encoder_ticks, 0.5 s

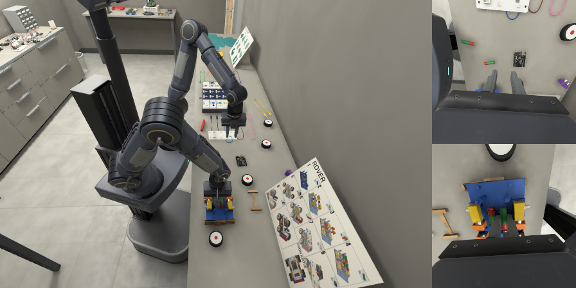R joints -24 39 -9 119 -27 31 -68, 378 -106 61, 0 0 -100, -94 -33 0, 13. L joints 2 12 14 119 -27 57 -43, 361 191 191, 0 0 -100, 95 32 0, 30. Torso joints 524. Base. Camera 467 -528 853, -17 68 -71, 96 29 4
1772,2489,1942,3404,1739,2400,1271,13,2067,2184,2208,3401,1741,2695,1560,30,524,0,0,2048

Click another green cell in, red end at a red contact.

1775,2491,1944,3401,1740,2401,1268,0,2067,2183,2208,3403,1741,2694,1560,30,524,0,0,2048
